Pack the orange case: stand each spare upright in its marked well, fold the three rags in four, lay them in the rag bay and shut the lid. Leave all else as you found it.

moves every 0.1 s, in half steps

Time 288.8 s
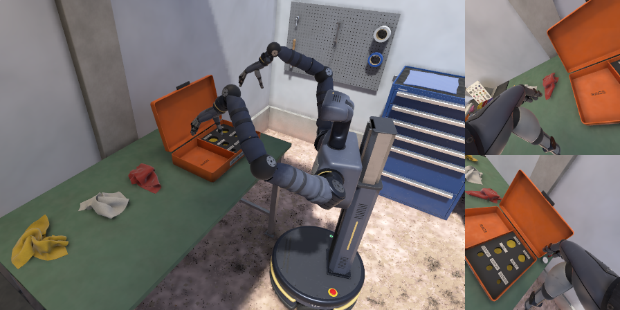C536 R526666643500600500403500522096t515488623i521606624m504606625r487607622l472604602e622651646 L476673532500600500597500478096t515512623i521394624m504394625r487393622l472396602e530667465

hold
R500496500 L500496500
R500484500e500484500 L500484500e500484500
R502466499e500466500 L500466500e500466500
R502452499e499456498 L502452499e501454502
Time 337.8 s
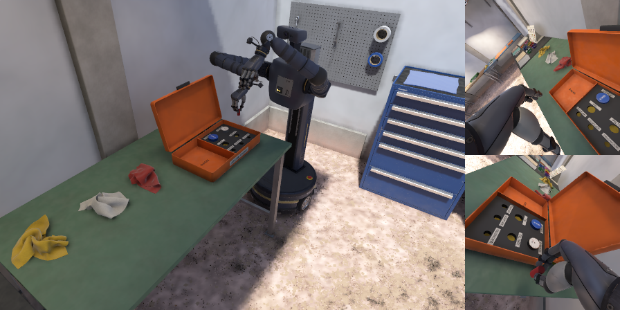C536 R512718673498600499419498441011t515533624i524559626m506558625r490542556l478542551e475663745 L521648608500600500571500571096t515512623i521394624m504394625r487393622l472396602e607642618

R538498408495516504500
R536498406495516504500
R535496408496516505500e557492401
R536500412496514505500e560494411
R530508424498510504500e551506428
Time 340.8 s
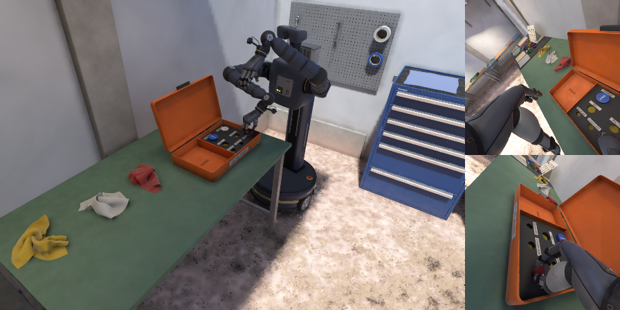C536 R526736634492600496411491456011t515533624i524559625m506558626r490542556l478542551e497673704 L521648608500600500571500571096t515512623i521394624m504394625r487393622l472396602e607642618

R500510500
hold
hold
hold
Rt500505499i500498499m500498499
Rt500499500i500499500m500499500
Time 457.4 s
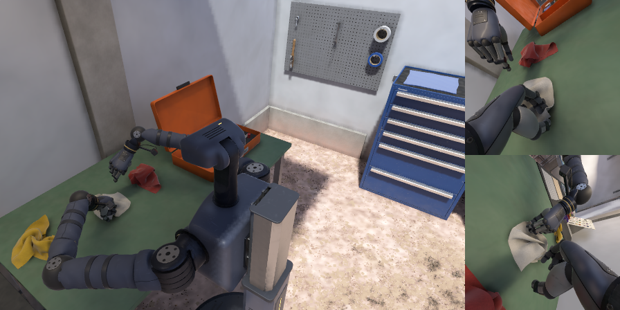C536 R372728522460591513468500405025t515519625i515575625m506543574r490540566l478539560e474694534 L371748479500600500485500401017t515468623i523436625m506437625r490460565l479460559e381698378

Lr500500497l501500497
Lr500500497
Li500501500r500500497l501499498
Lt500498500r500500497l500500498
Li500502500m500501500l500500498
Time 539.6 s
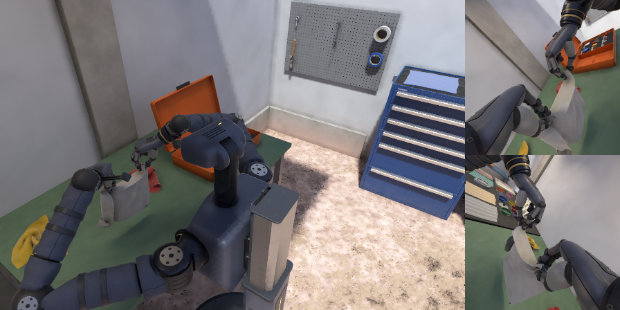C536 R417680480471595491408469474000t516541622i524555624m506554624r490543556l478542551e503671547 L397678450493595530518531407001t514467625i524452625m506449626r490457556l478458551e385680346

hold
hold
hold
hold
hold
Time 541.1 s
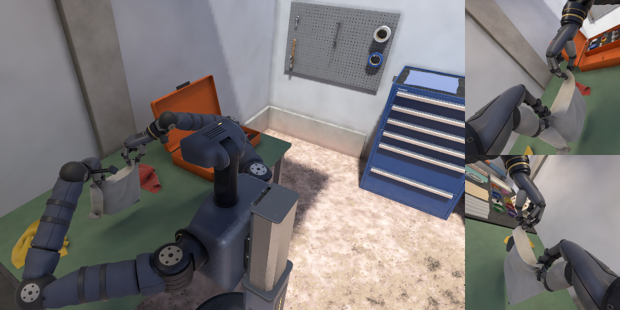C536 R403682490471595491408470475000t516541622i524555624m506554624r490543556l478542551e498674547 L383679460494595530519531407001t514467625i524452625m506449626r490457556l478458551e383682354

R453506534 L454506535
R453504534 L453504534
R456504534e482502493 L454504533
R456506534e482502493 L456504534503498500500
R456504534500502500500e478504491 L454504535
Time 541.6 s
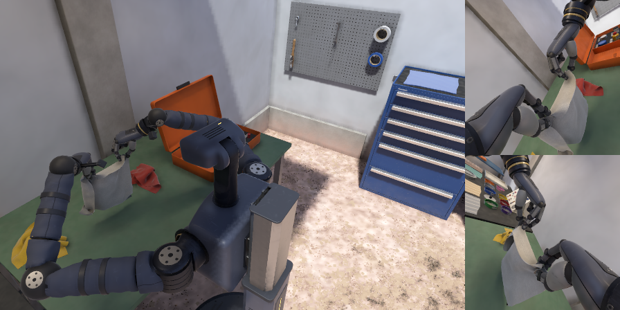C536 R390684499471595492408470475000t516541622i524555624m506554624r490543556l478542551e493676545 L371681470494595531520531407001t514467625i524452625m506449626r490457556l478458551e381683363

R453506534e477502490 L453504534501498502500
R454506535501502502500e477506490 L453506534
R456506534501502502500e473506488 L456506534
R460514530e473508488 L460516530500498500500
R467528526502502499500e484512492 L467526526497498500500
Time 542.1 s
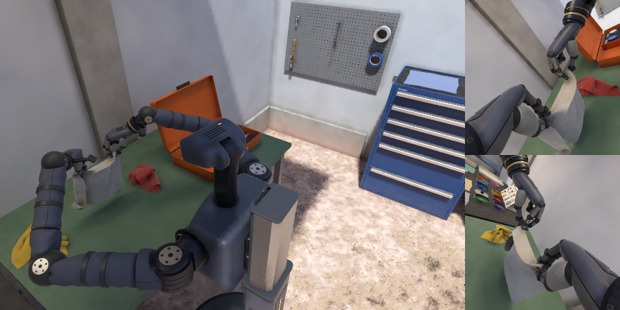C536 R379687508471595492408470476000t516541622i524555624m506554624r490543556l478542551e486677542 L359684478493595530522531407001t514467625i524452625m506449626r490457556l478458551e380684372

R483542513500502497500e493516498 L483540513
R500550500502500496500 L500550500496500501500
R515552491502500496500 L514554489494500499500e501520479
R523548485502500496500 L522548486494498499500e502514476
R528544481501500494500 L529548482494500499500e502516473
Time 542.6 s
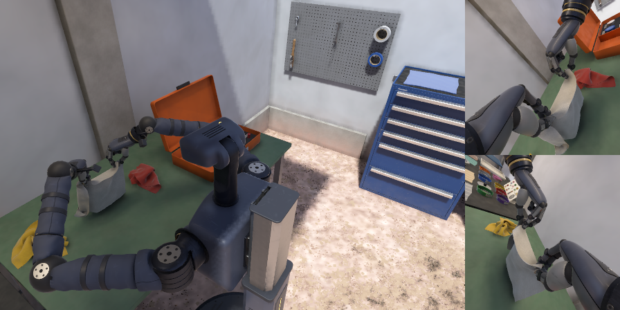C536 R381699507475596494407474476000t516541622i524555624m506554624r490543556l478542551e487681543 L361697477494596526522526406001t514467625i524452625m506449626r490457556l478458551e380688371

R531544478502500493500 L533546480494500499500e502514473
R531542478502498493500 L531542478493500498500
R531538478502498493500 L531540478493500498500
R533540477501500494500 L534542479493500498500
R533540477501500494500 L534544479493500498500
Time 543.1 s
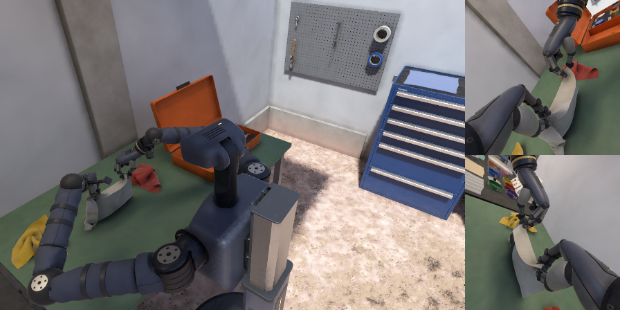C536 R389711501480598495405479475000t516541622i524555624m506554624r490543556l478542551e491685545 L370709472495598520523521405001t514467625i524452625m506449626r490457556l478458551e381692364

R533540477501498492500 L534542479493500498500
R533542477501498492500 L531542478494500499500
R533542477502498493500 L531542478494500499500
R531540478502498493500 L531542478493500498500
R531540478502498493500 L534542479493500498500
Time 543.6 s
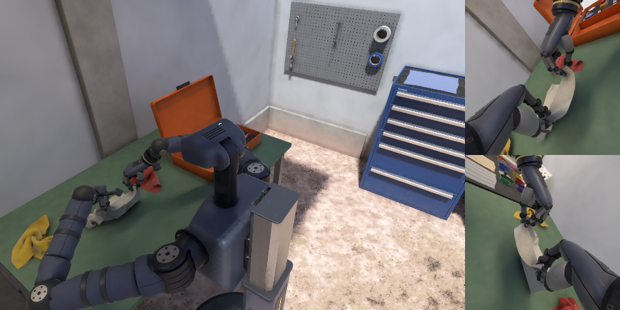C536 R397721495486599496405485473000t516541622i524555624m506554624r490543556l478542551e495689546 L377719466496599515523516404001t514467625i524452625m506449626r490457556l478458551e382696358

R531540478501500494500 L533544480493500498500
R533540477501500494500 L533544480493500498500
R533542477502498493500e511504504 L534542479493502498500
R534540479502498493500e510506503 L533542477493502498500
R533538477502498493500 L533540477493500498500
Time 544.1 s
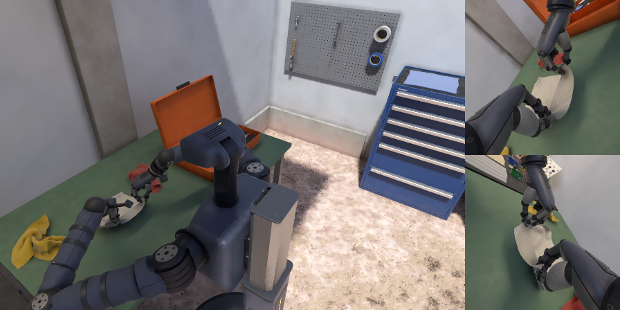C536 R407733489492600498404491472000t516541622i524555624m506554624r490543556l478542551e497692547 L387732460498600509523509403001t514467625i524452625m506449625r490457556l478458551e384700354

R535536476502498493500 L536538478494500499500
R536534475502498493500 L537538476492500499500
R536532475502498493500 L536536475492500499500
R536532475502496493500 L536532478493500498500
R531526478501496494500 L533526480496500498500
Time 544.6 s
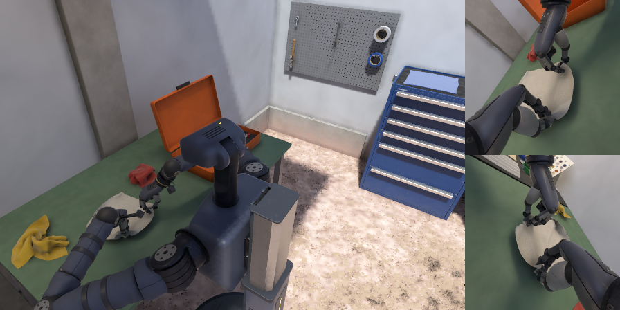C536 R416741483497600500405497470000t516541622i524555624m506554624r490543556l478542551e499696547 L396741454499600503523503403001t514467625i524452625m506449625r490457556l478458551e386703350

R525520483501498494500 L525522483496500498500
R519514488 L519516488
R513510490500498497500 L511512491497500500500
L506506495
hold
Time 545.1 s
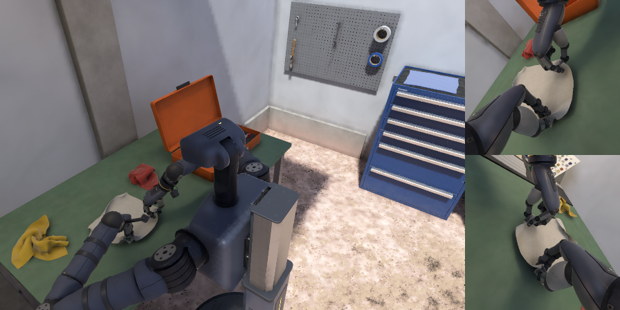C536 R420744480500600500405500468000t516541622i524555624m506554624r490543556l478542551e499698547 L401745451500600501523501403001t514467625i524452625m506449625r490457556l478458551e386704349

R501500502
hold
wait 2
Lt502490497i499500499m500501498r500501502l500501501
Lt501499499i500490501m500492500r500502506l501501503
Lt501504499i500486500m500486500l501503506
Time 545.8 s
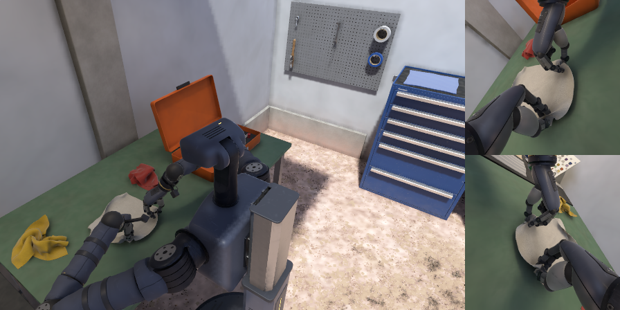C536 R420745480500600500405500468000t516541622i524555624m506554624r490543556l478542551e499698547 L401745451500600501523501403005t515465624i524447626m506444625r490459560l478459553e386704349

Lt501507500i500484500m500487500l501502507
Li500489499r500500502
Lt500502500i500496500m500498500r500500502l500500502
Lr500500502l500500501
Lr500500502
Lr500500502
hold
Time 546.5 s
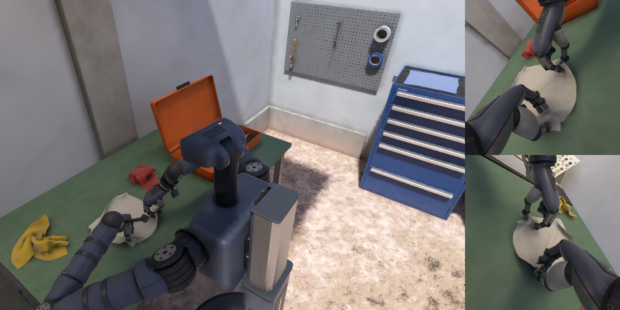C536 R420745480500600500405500468000t516541622i524555624m506554624r490543556l478542551e499698547 L400745451500600501523501403022t515472624i524435625m506435625r490459565l478461559e386704349

hold
L500490497t500509500i500491500m500491500
L500478497
L498466497e494476499
L492460496
L478462501503502500500
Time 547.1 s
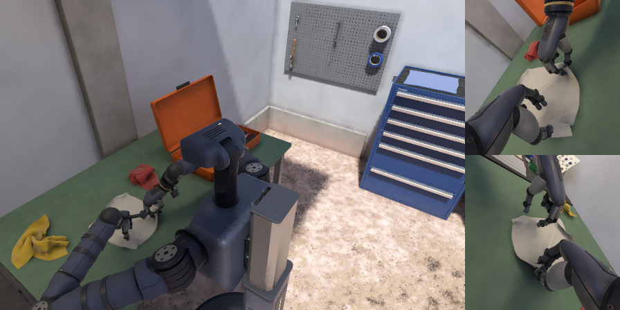C536 R420745480500600500405500468000t516541622i524555624m506554624r490543556l478542551e499698547 L400739450500600501523501403039t515480624i524426625m506426625r490459565l478461559e386700349

L463466511507502502500
L443472521510502503500
L426476529512504503500
L416478535514504502500
L414482539515504503500
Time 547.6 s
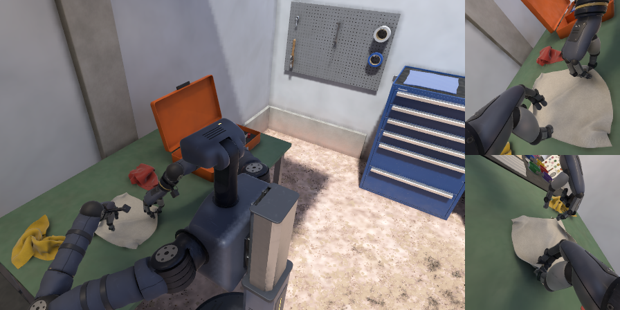C536 R420744480500600500405500468000t516541622i524555624m506554624r490543556l478542551e499698547 L384731457498599510520510403040t515481624i524426625m506426625r490459565l478461559e385699349

L419490545515506503500
L427498549512508503500
L438502548512508503500
L449504542512506503500
L458504534510506503500e495504529
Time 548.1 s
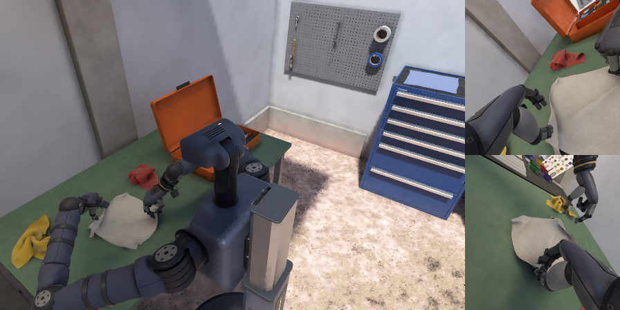C536 R420745480500600500405500468000t516541622i524555624m506554624r490543556l478542551e499698547 L365730469497598522513522403040t515481624i524426625m506426625r490459565l478461560e383702358

L467502526507504502500
L476500518504502502500
L484502512503502500500
L492500506
hold
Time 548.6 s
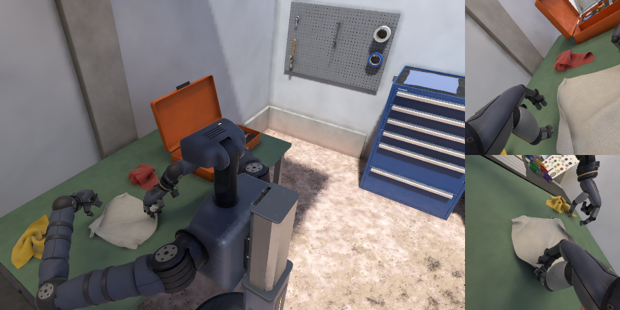C536 R420745480500600500405500468000t516541622i524555624m506554624r490543556l478542551e499698547 L359730474497597525510526404040t515481624i524426625m506426625r490459565l478461559e383703363

hold
hold
hold
L503502500503496500500
L506504501504492502500
L510508500507488502500
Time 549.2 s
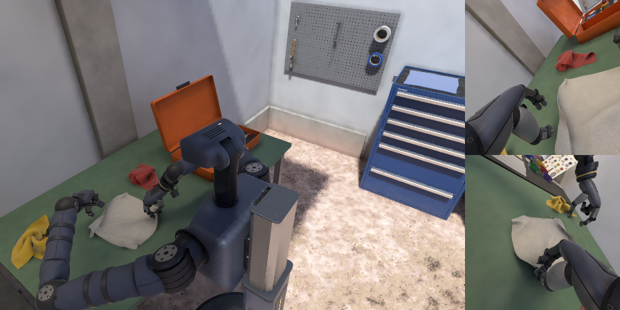C536 R420745480500600500405500468000t516541622i524555624m506554624r490543556l478542551e499698547 L360731474495596527514528405040t515481624i524426625m506426625r490459565l478461560e383703362

L514510499508484504500
L519512498511478504500
L523514500514472505500
L524516502515470506500
L525516503516472505500
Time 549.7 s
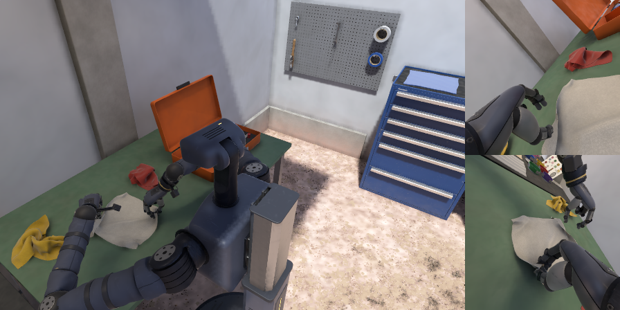C536 R420745480500600500405500468000t516541622i524555624m506554624r490543556l478542551e499698547 L365734475484592536533539414040t515481624i524426625m506426625r490459565l478461559e385709357

L524514502515474506500
L521512501514474505500
L517510502511478504500
L513512500508482504500
L508518501507488502500
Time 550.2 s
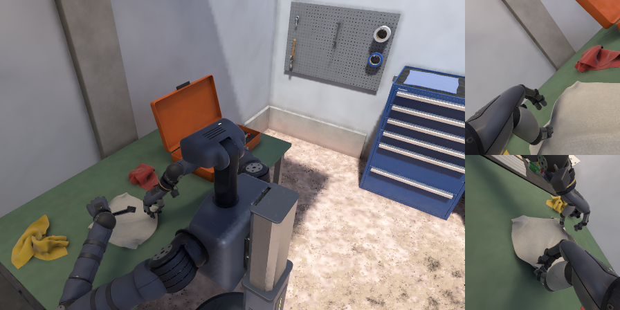C536 R420745480500600500405500468000t516541622i524555624m506554624r490543556l478542551e499698547 L369738475473587541548549427040t515481624i524426625m506426625r490459565l478461560e390720358

L503528500504494502500
L496530501
L491528502
L484520502
L480510503
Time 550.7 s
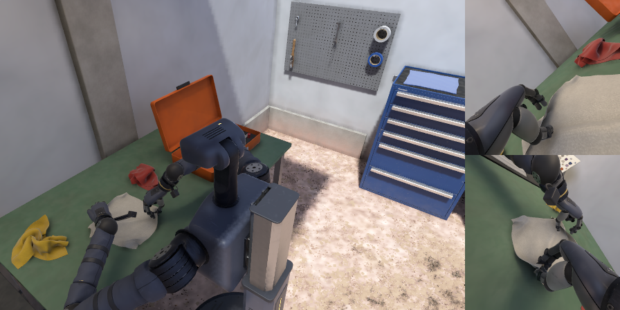C536 R420745480500600500405500468000t516541622i524555624m506554624r490543556l478542551e499698547 L367744476472586542548550428040t515481624i524426625m506426625r490459565l478461560e392725357

L478502504e494490502
L478500504e492488503
L477500503
L478500501
L479498499
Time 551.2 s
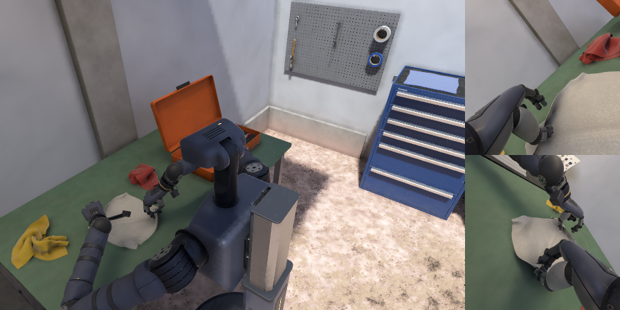C536 R420745480500600500405500468000t516541622i524555624m506554624r490543556l478542551e499698547 L361744476472587542548550428040t515481624i524426625m506426625r490459565l478461560e391723358

L478500494
L478500491
L478500491
L480500490
L481500489
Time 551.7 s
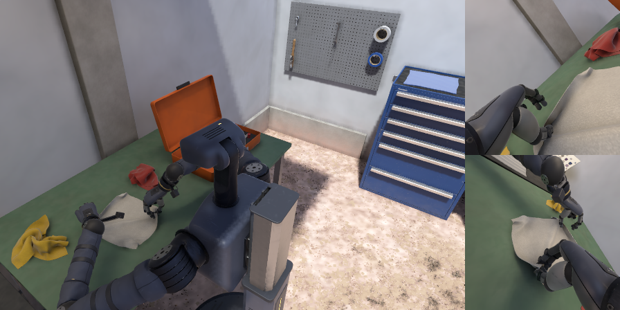C536 R420745480500600500405500468000t516541622i524555624m506554624r490543556l478542551e499698547 L355744474472586542548550428040t515481624i524426625m506426625r490459565l478461560e390721357

L481500489
L485498491
L491498495
hold
L500500500
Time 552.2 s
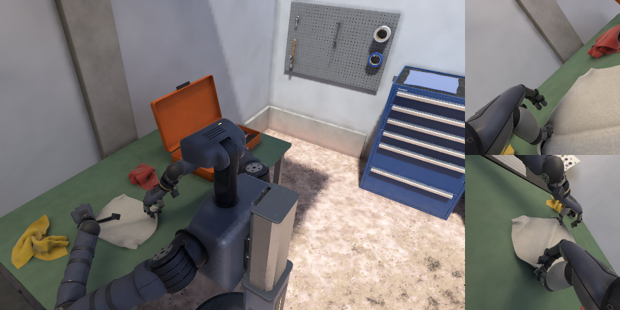C536 R420745480500600500405500468000t516541622i524555624m506554624r490543556l478542551e499698547 L353744473472586542548550428040t515481624i524426625m506426625r490459565l478461560e390720355

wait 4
L496500495
L491500489
L487500483
L487498483500498500500
L485498484
